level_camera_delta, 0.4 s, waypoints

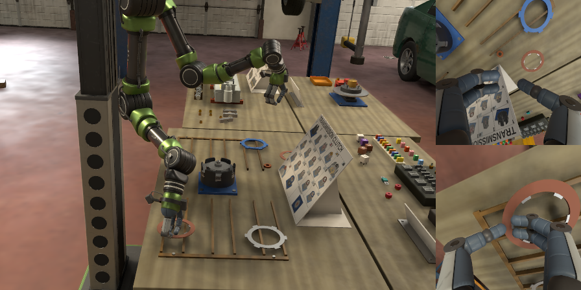R -103 798 1127, -1 100 -3, 24 3 97, 7, tips 0 -12 128, 12 12 132, -12 13 131. L 270 558 1757, -1 100 0, 64 1 77, 26, tips 0 22 129, 12 -21 131, -12 -21 130. Base. Camera 1650, 2 40 92, 100 -5 0

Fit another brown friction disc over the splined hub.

R525467526501486500493t500516489i500485490m500486492 L500500500500500500501t500500500i500500500m500500500 B500500500
